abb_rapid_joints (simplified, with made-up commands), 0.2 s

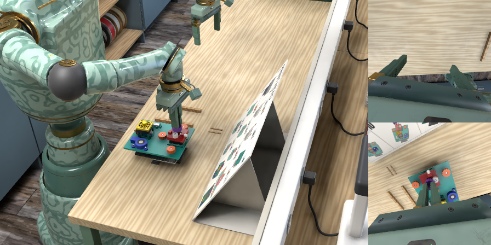R joints 101 33 -105 97 120 -92 101, 488 -150 126, 1 0 -100, -18 -98 0, 7. L joints 95 65 -92 113 121 -105 64, 430 317 151, 1 0 -100, -29 -96 0, 110. Torso joints 358. Base. Camera 973 -1252 1055, -31 73 -61, 94 34 -6
T_ROB_R: MoveAbsJ [100.7,33.1,-104.5,96.7,119.8,-92.4,100.7], v10, fine, tool0;
T_ROB_R: g_MoveTo 7.2;
T_ROB_L: MoveAbsJ [95.0,64.8,-92.4,113.0,121.2,-105.2,64.5], v10, fine, tool0;
T_ROB_L: g_MoveTo 110.0;
Set_torso [357.9];
Set_base [0.0,0.0,0.0];

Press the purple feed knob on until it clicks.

T_ROB_R: MoveAbsJ [99.2,32.8,-104.9,96.0,118.6,-91.5,100.0], v40, fine, tool0;
T_ROB_R: g_MoveTo 8.6;
T_ROB_L: MoveAbsJ [95.2,64.5,-92.3,112.5,121.5,-105.5,64.4], v10, fine, tool0;
Set_torso [356.7];
Set_base [0.0,-0.1,0.0];
